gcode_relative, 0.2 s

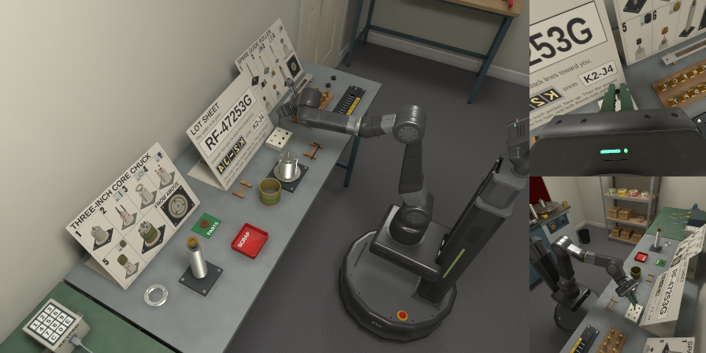R 710 1 164, 67 -22 -71, -31 -95 0, 8. Base. Camera 83 1158 1293, 34 -55 -76, -85 -52 0

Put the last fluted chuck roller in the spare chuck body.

G91 G1 X-18.1 Y29.5 Z23.5 A0.0 B0.0 C-1.7 S0.0
